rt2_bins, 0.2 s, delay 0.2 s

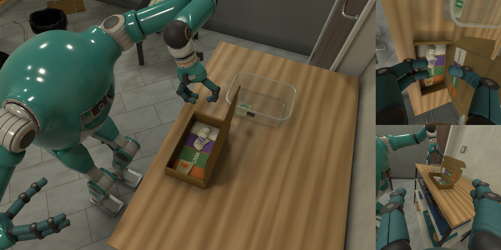R 328 -346 176, 38 92 -7, 90 -34 28, 126, tips 0 -75 146, 12 74 147, -12 74 147. L 491 123 142, 37 1 -93, 93 7 37, 34, tips 0 26 129, 12 -25 130, -12 -25 131. Base. Camera 717 -402 818, -27 51 -82, 88 47 1

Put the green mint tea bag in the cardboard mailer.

0 128 128 128 128 128 128 0 128 128 128 128 128 128 128 128 128 141 159 131 127 130 128 206 128 126 128 128 130 128 128 130 128 128 128 128
